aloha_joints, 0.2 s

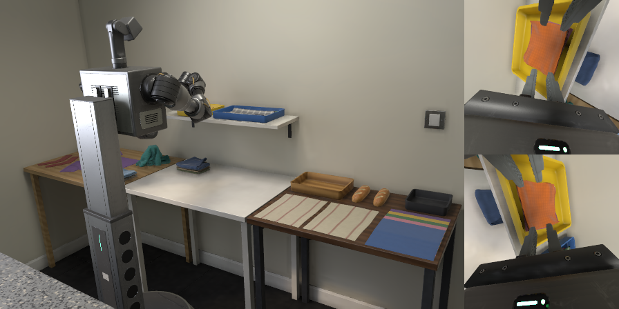R joints 60 -18 -35 70 -49 -79 -7, 666 159 1253, 67 29 -68, 70 5 71, 20. L joints 39 -5 6 111 3 -105 -96, 659 253 1252, 71 -9 -70, -70 -6 -71, 20. Torso joints 939. Base. Camera -1066 -1552 1645, 73 62 -29, 63 -77 -6
[0.673, -0.088, 0.100, 1.942, 0.054, -1.825, -1.674, 0.18, 1.046, -0.318, -0.603, 1.230, -0.851, -1.386, -0.113, 0.18, 0.939, 0.000, 0.000, 0.000]

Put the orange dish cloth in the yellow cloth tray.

[0.672, -0.089, 0.100, 1.944, 0.054, -1.825, -1.675, 0.18, 1.110, -0.294, -0.657, 1.188, -0.998, -1.317, 0.086, 0.18, 0.940, 0.000, 0.000, 0.000]
